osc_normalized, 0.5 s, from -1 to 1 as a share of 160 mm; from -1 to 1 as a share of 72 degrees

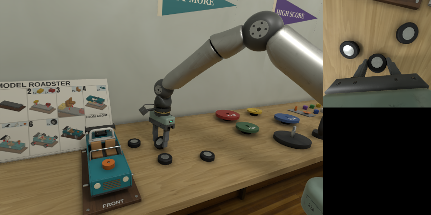R 577 -285 877, 3 4 -100, 71 -70 0, 55. Base. Camera 504 402 1250, 10 -95 -31, -99 -11 3

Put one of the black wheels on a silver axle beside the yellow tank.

[0.022, 0.013, 0.033, -0.340, 0.334, -0.003, 0.18, 0.000, 0.000, 0.000]
